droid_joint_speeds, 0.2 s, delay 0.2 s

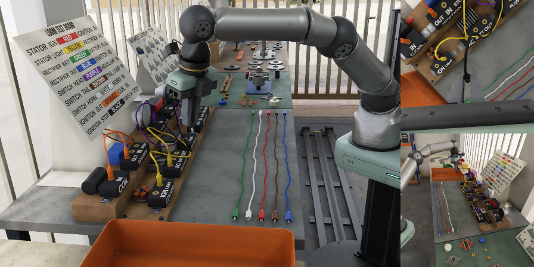R joints -8 50 -46 43 24 91 65, 691 -137 194, 1 -20 -98, -100 -4 0, 10. Torso joints 424. Base. Camera 1241 560 527, -59 -71 -39, -75 65 -5

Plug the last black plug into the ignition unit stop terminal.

[0.10, 0.00, 0.00, 0.03, -0.20, -0.41, -0.60, 1.00, 0.000, 0.000, 0.000, 0.00]
